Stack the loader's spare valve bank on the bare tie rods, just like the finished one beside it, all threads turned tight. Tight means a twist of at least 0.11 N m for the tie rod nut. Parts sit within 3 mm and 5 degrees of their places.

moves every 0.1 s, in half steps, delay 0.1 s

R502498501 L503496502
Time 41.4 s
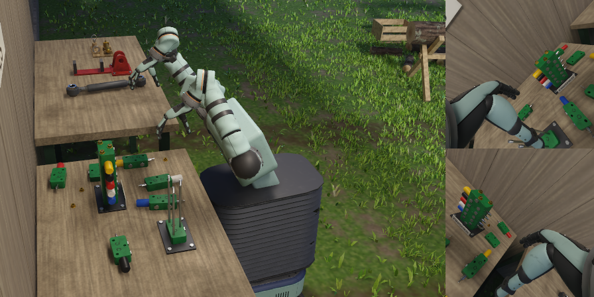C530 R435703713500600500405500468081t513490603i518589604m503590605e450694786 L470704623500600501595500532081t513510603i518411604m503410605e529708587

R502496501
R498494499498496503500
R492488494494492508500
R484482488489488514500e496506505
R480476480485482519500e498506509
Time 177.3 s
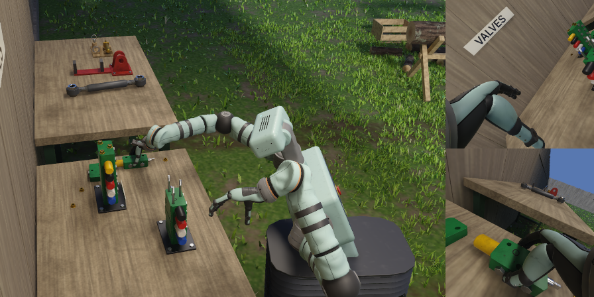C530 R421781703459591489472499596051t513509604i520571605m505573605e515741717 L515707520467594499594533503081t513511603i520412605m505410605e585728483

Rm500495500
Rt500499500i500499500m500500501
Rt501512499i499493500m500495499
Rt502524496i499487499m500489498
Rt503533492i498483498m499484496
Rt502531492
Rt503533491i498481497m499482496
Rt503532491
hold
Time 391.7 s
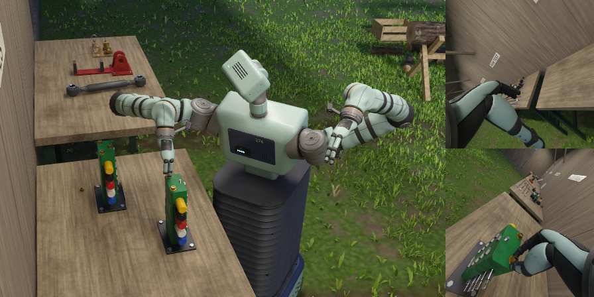C530 R468729601499600500508500400002t511530604i515550606m506538558e419705679 L588687567485594470543533584081t513511603i520412605m505410605e657686640

Rt502499500i498502500
Rt501496500i498505500
Rt501495500
Rt497497500i503503500
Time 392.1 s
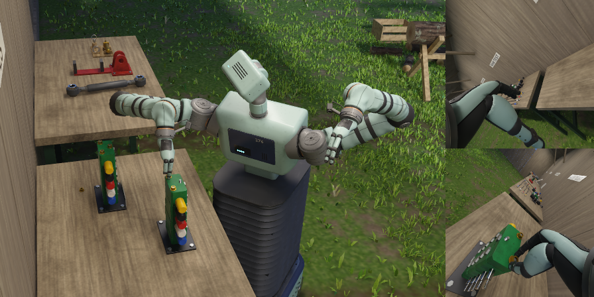C530 R468729601499600500508500400006t513527604i513553606m506538558e419705679 L588687567485594470543533584081t513511603i520412605m505410605e658686640

Rt492500500i507500500
Rt489504500i510496500
Rt491505500i509495500
Rt497507500i503493499
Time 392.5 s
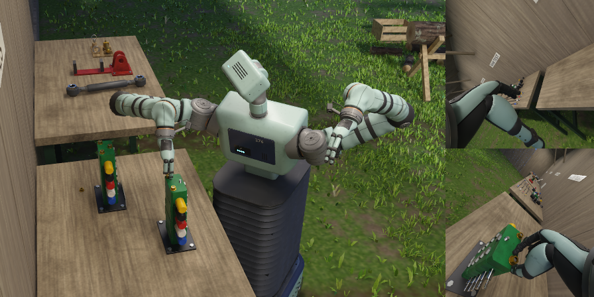C530 R468729601499600500508500400006t504527604i521552606m506538558e419705679 L588687567485594470543533584081t513511603i520412605m505410605e657686640

Rt505510499i497490498
Rt509512498i494488496
Rt511508498i496492497
Ri497493497
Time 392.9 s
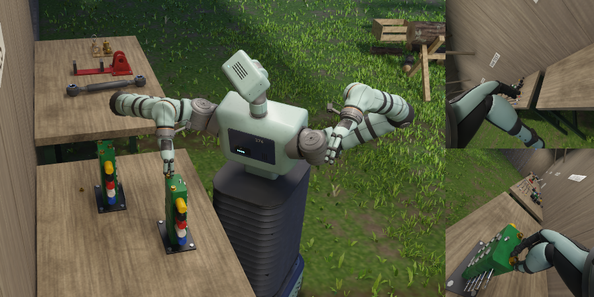C530 R468729601499600500508500400000t504533604i520546605m506538558e419705679 L588687567485594470543533584081t513511603i520412605m505410605e657686640

Ri497493497
Rt509508498
Rt509509497i497491496
Rt509510496i497490496
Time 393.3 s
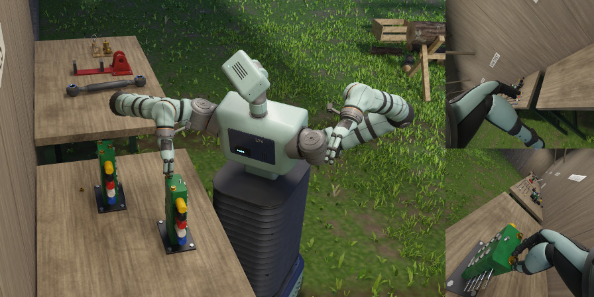C530 R468729601499600500508500400000t507531605i519548606m506538558e419705679 L588687567485594470543533584081t513511603i520412605m505410605e657686640

Rt509511496
Ri498489496
Rt507513495
Rt503500500i498501500
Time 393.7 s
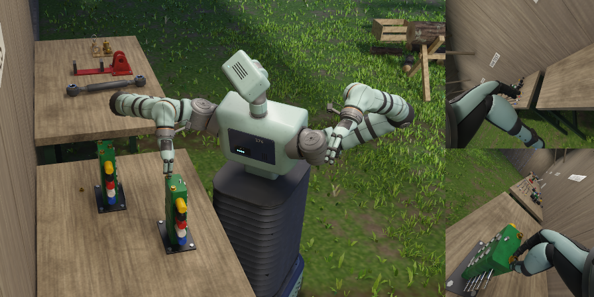C530 R468729601499600500508500400002t511530605i515550606m506538558e419705679 L588687567485594470543533584081t513511603i520412605m505410605e657686640

Rt502497500i499503500
Rt501495500i499505500
Rt499496499i501503499
Rt494499499i505501499
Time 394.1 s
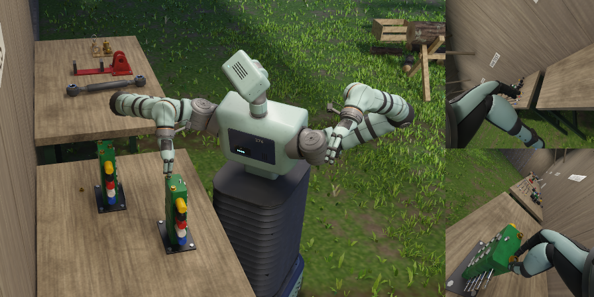C530 R468729601499600500508500400007t513526605i513554606m506538558e419705679 L588687567485594470543533584081t513511603i520412605m505410605e658686640

Rt490503500i509498500
Rt489505500i509495500
Rt494506500i505494500
Rt501509499i499492499
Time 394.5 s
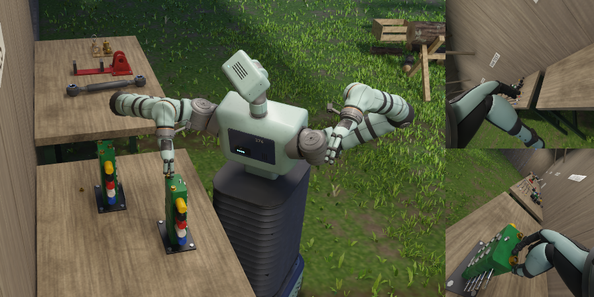C530 R468729601499600500508500400004t503528604i523551606m506538558e419705679 L588687567485594470543533584081t513511603i520412605m505410605e657686640

Rt508511498i495489497
Rt510511498i495488497
Rt510507499i496493498
hold
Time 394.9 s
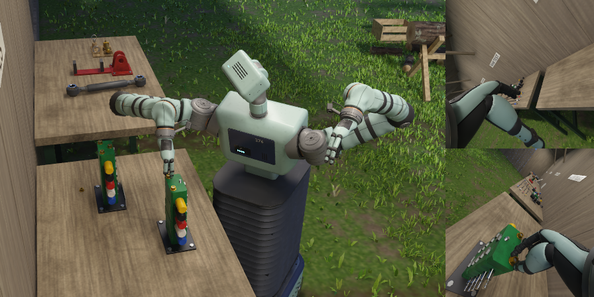C530 R468729601499600500508500400000t504533604i520547606m506538558e419705679 L588687567485594470543533584081t513511603i520412605m505410605e657686640

Rt510508498
Rt510509497i498491496
Rt509510496i497490496
Ri497489495
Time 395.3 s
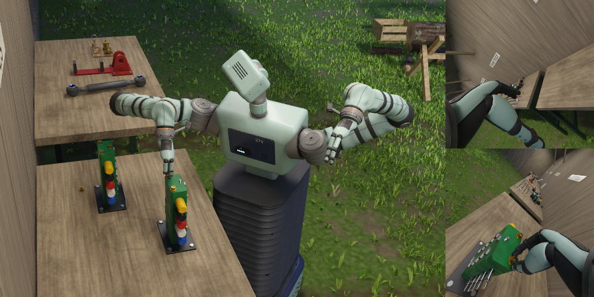C530 R467729601499600500508500400000t508531605i518549606m506538558e419705679 L588687567485594470543533584081t513511603i520412605m505410605e657686640

Rt508512495
hold
Ri501488496
Rt502498500i499502500
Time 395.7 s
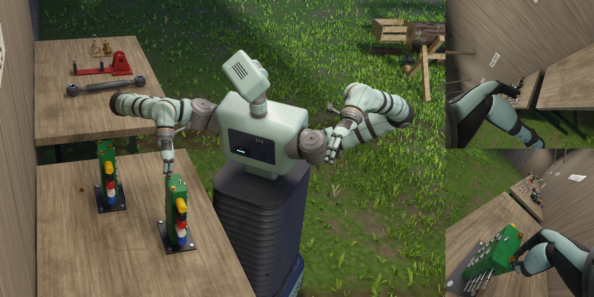C530 R467730601499600500508500400002t512530604i514550606m506538558e419705679 L588687567485594470543533584081t513511603i520412605m505410605e657686640

Rt501495500i499505500
R501498503t500495500
Rt496497500i504502500
Rt491501500i508499500
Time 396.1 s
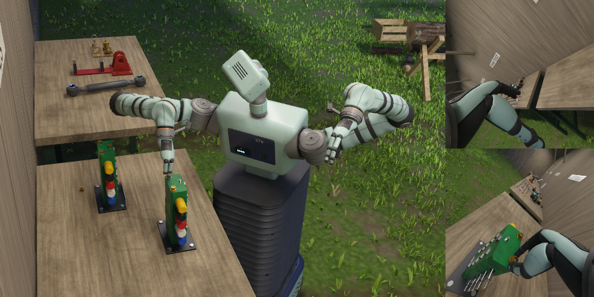C530 R468730601499600500508500400008t513526604i513554606m506538558e419705679 L588687567485594470543533584081t513511603i520412605m505410605e658686640

Rt489505500i510496500
Rt492506499i507495499
Rt499508499i502493499
Rt506510499i497490498
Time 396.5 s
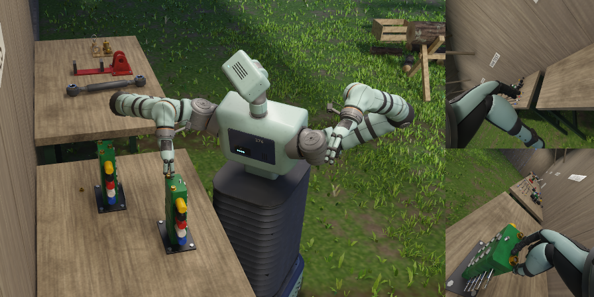C530 R468730601499600500508500400002t502530604i523550605m506538558e419705679 L588687567485594470543533584081t513511603i520412605m505410605e657686640

Rt510512498i495488497
Rt510507499i496492498
hold
Rt509507498i496492497
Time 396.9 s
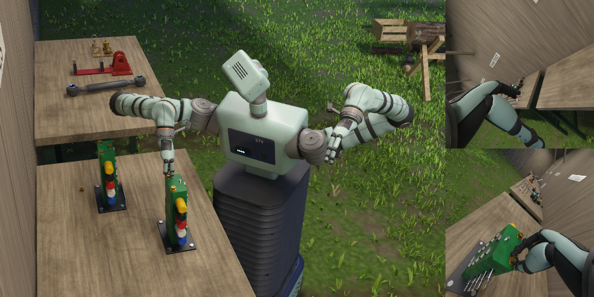C530 R468730601499600500508500400000t505533604i521547606m506538558e419705679 L588687567485594470543533584081t513511603i520412605m505410605e657686640

Rt509508497i496491496
Rt509509497
Rt509511496i497490496
hold
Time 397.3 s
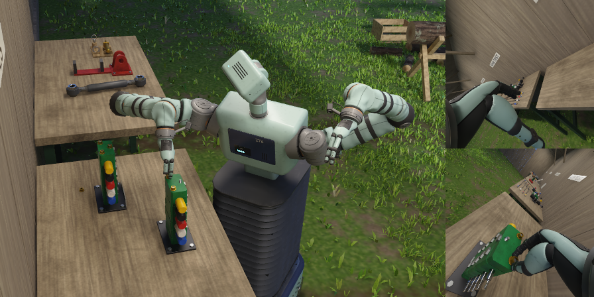C530 R468730601499600500508500400001t508530605i517549606m506538558e419705679 L588687567485594470543533584081t513511603i520412605m505410605e657686640

Rt508512495
hold
Rt502499499i499501499
Rt502496500i499504500
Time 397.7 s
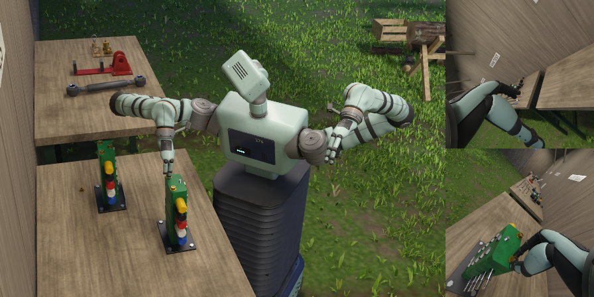C530 R467730601499600500508500400002t512530604i514550606m506538558e419705679 L588687567485594470543533584081t513511603i520412605m505410605e657686640

Rt501496500i499505500
Rt498497500i502503500
Rt493500500i506500500
Rt489503500i509497500
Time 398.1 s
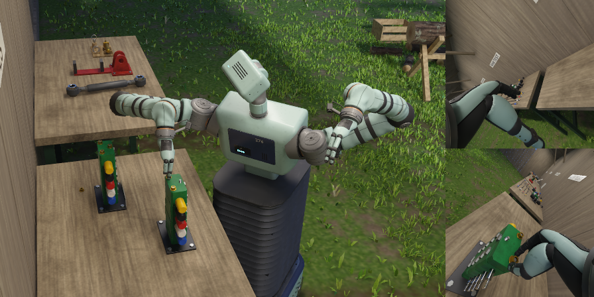C530 R468730601499600500508500400008t512526604i514554606m506538558e419705679 L588687567485594470543533584081t513511603i520412605m505410605e658686640

Rt490505500i509495500
Rt495507500i504494499
Rt503509499i498491498
Rt509512498i495488497
